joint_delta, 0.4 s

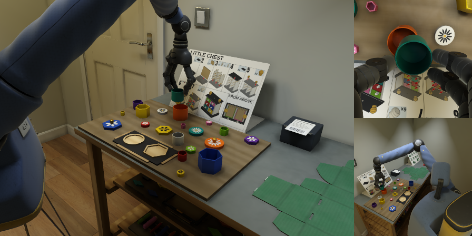R joints 133 -3 -121 89 -57 43 65, 734 197 146, 0 2 -100, -47 88 2, 49, tips 0 -36 177, 15 36 178, -15 34 178. Torso joints 429. Base. Camera 300 -876 545, 33 84 -42, 93 -36 2

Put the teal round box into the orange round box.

R500502497501498499497497t500501500i500498500m500500500 B500500500
